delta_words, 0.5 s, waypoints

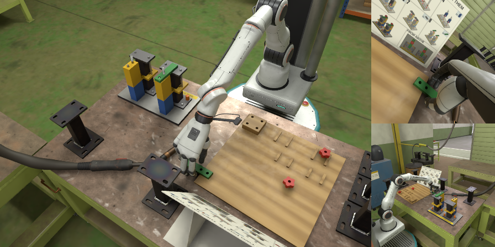R -6 953 612, 0 100 1, -59 0 -81, 41, tips 22 36 177, 34 98 178, 9 98 178, -14 59 85, -31 57 78. Base. Camera 981, -4 76 65, 100 5 0

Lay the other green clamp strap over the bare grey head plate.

R right 2 down 6 near 2 cw 3 open 1t499500500i500499500m500500500r500498508l501498506 B500500500
